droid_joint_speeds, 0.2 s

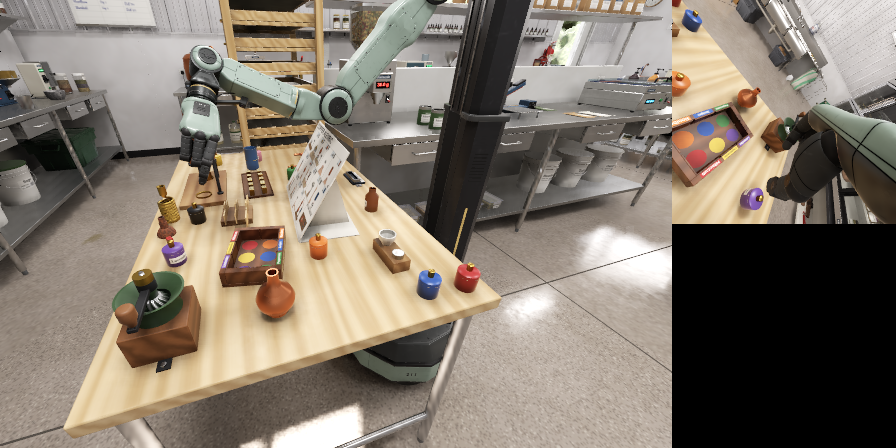R joints -20 37 77 40 -95 -86, 644 350 241, 26 15 -95, -37 93 5, 34, tips 19 19 149, 19 92 150, 8 52 89, -13 48 79. Torso joints 743. Base. Camera 315 986 486, 1 -85 -52, -100 -2 0

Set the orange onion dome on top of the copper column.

[-0.33, -0.01, -0.17, 0.06, -0.04, -0.46, 0.70, 0.000, 0.000, 0.000, 0.000, 0.000, 0.000, 0.000, 0.000, 0.000, 0.000, 0.000, 0.000, 0.000, 0.000, 0.000, 0.00]
